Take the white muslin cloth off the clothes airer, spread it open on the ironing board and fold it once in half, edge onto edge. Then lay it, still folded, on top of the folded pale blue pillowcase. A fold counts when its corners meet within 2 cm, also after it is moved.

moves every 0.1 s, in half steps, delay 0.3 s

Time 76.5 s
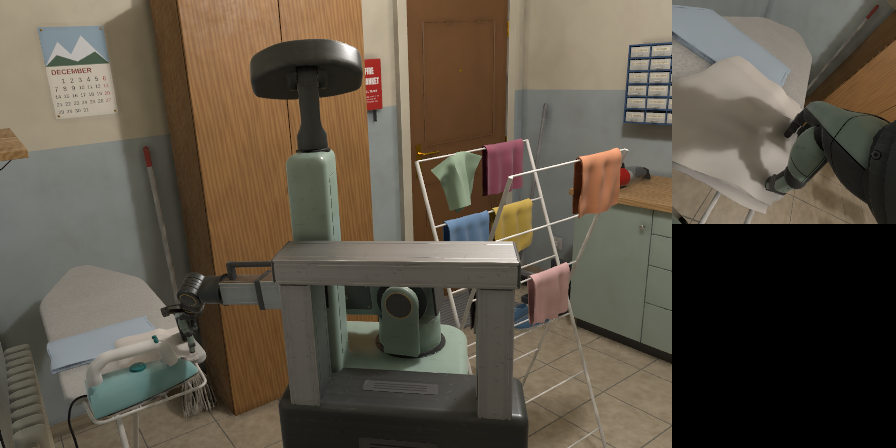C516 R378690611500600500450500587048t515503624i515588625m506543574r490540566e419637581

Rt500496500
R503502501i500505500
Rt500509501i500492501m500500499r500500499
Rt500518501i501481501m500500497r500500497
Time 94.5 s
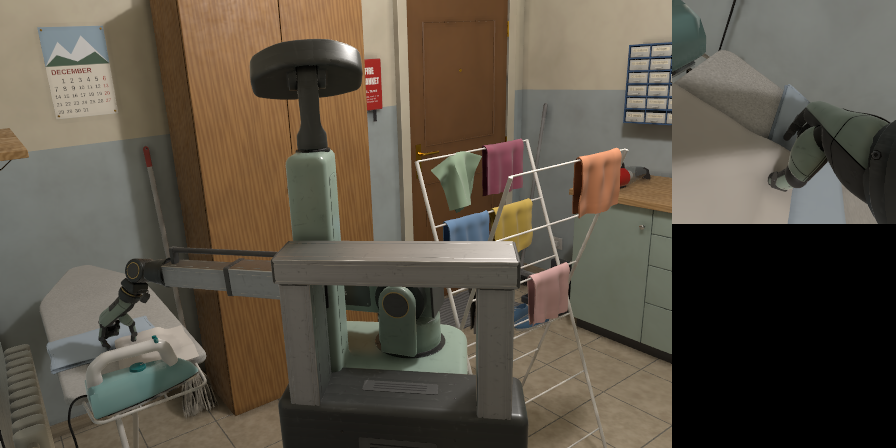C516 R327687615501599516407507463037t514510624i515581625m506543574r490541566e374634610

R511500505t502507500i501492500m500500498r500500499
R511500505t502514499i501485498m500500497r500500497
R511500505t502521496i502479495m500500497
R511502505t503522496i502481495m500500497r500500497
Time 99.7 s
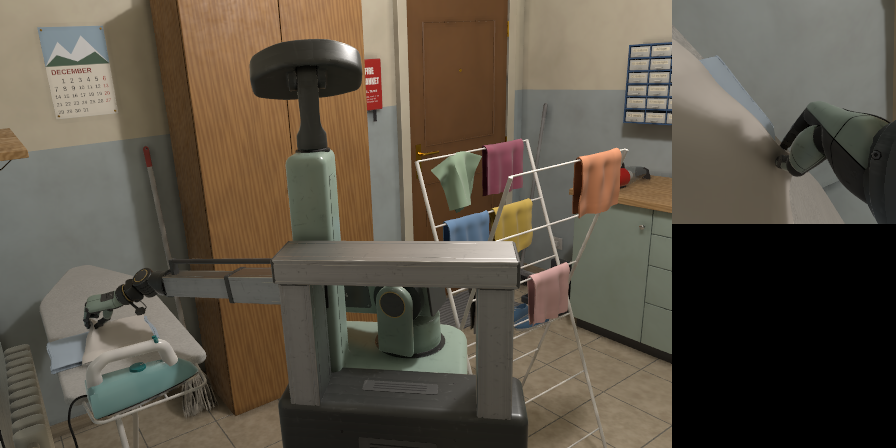C516 R296684639448582522418458461000t513535624i516555625m507545562r490543556e367649630

hold
hold
Rt504520493
R501498502
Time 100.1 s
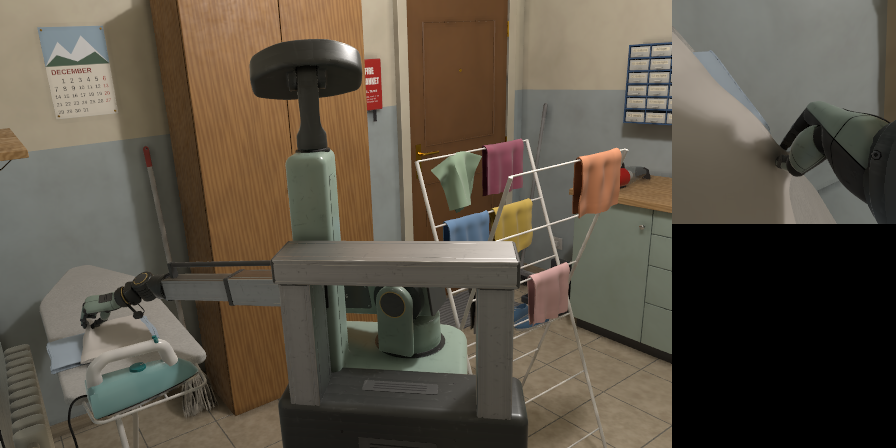C516 R293684639442578524421453461000t513535624i516555625m507545562r490543556e366652629

R501498502501500502500
hold
R501498502
hold
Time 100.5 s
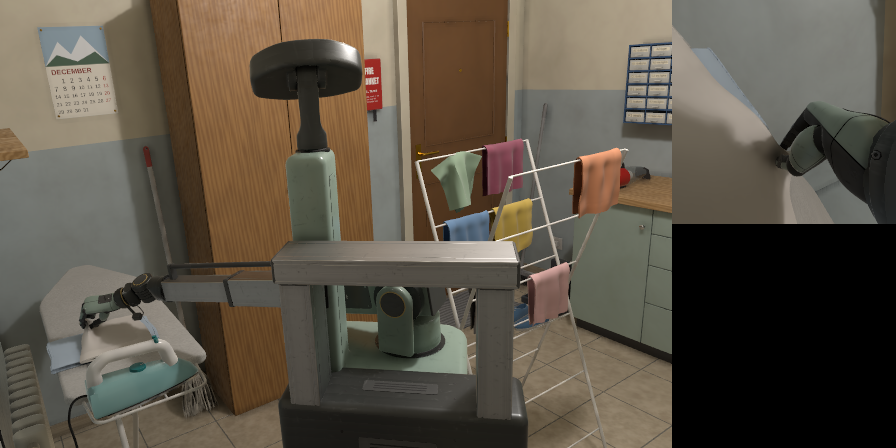C516 R292684639441577525421452461000t513536624i516555625m507545562r490543556e365653629

hold
R501496502t504516495i503485494m500500502r500499502
R501494502t503506499i501496498m500499507r500499505
Rt502499500i499504500r500497509
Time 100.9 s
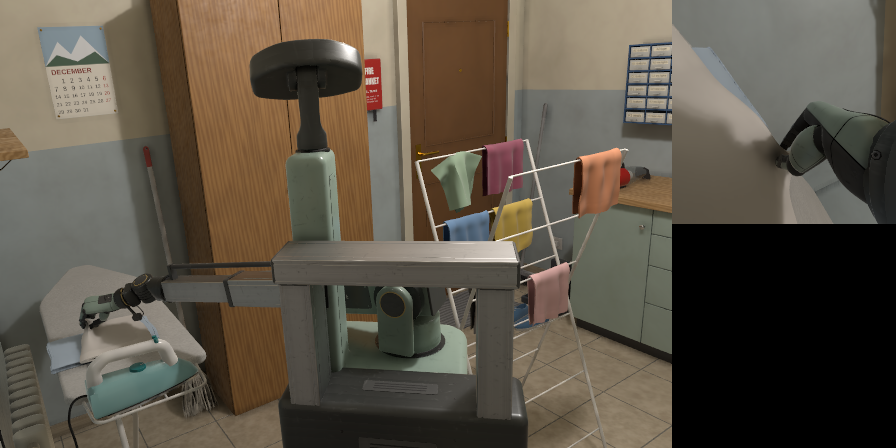C516 R292684639441577525421452461000t513536624i516555625m507545562r490543556e365653629

R501492502t502499500m499499509r500498508
R503492501t502496500i498506500
R503490501t502498500i499503500m500499504
Rt501495501i499506500m500500502
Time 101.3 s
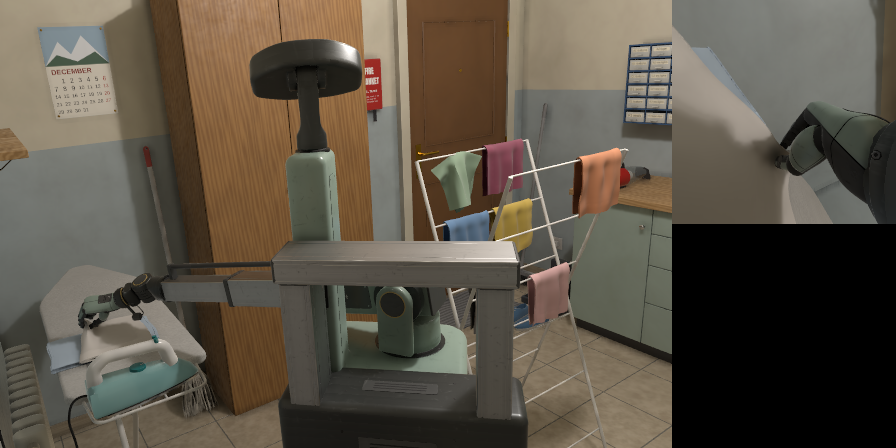C516 R292684639441577525421452461002t513534624i516558625m507544569r490541563e365653629

R503492501t500498500i500502500
R501490502t500495500i500504500
R501488502t500499500i500501500
R501480502t500496500i500504500
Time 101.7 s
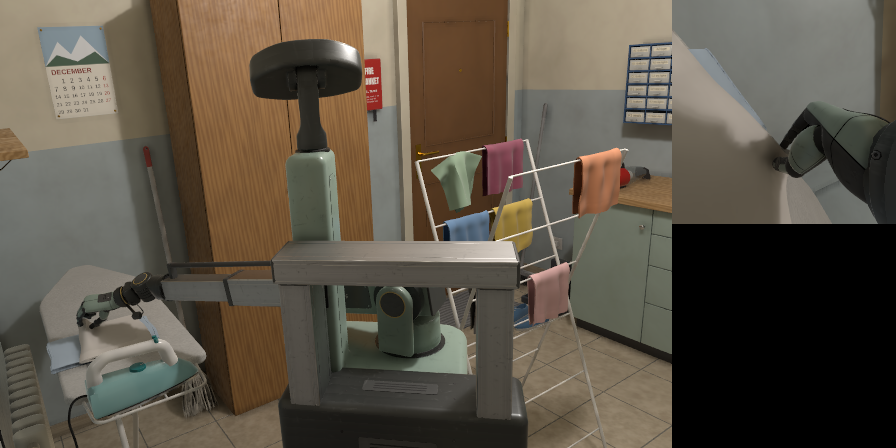C516 R292683639441577525421452461008t515531625i515563625m506543574r490540566e365652629

R503474501t500499500i500502500
R503462501t500496500i500505500
R504452502t500499500i500501500
R509442503499500498500t500496500i500504500
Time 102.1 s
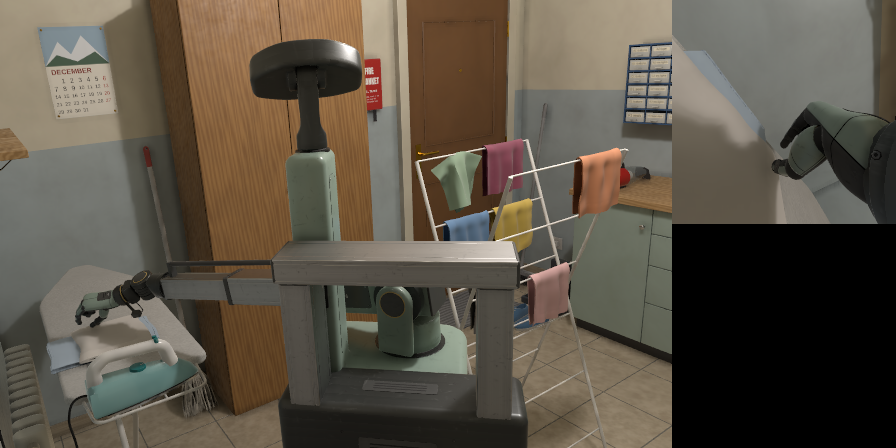C516 R292681639441577525421452461013t515527624i515566625m506544575r490540566e365651629

R518438505499500496500t500498500i500501500
R533438509500498490500t500495500i499504500
R548440513500498483500t500498500i499501500
R566438518500496478500t500496500i499504500
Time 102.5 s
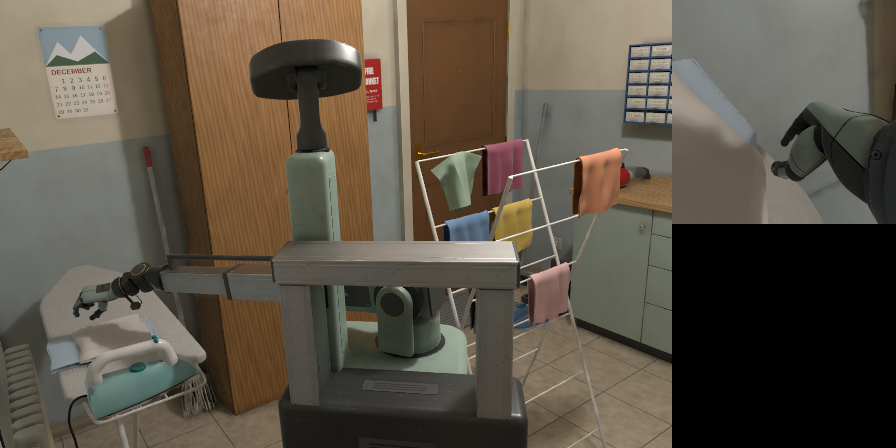C516 R293674640441577525421453461017t515524624i516570625m506544575r490540566e366645629

R581440522501496473500t500499500i500501500
R587438525500496471500t500496500i500504500
R591440527500496468500t500499500i500501500
R590440526500496468500t500496500i500504500
